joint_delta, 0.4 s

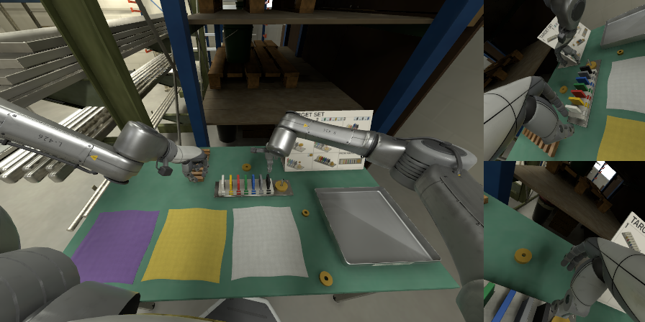R joints 74 36 -71 90 -135 73 -108, 669 -13 114, 1 1 -100, 100 5 2, 66, tips 12 10 134, 26 92 135, 7 92 136, -10 44 71. L joints 117 84 -147 144 18 -28 86, 471 227 201, 0 -1 -100, -83 56 0, 7, tips 16 -34 134, 17 -68 135, 7 -47 80, -11 -43 71. Torso joints 731. Base. Head 10 44. Camera 137 16 634, 70 13 -70, 18 -98 0

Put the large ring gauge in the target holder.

R522408509361516452409501t500500500m500501499r500500499 L499500501500499500501499t500500500i500500500m500501499r500500500 B500500500 E500501
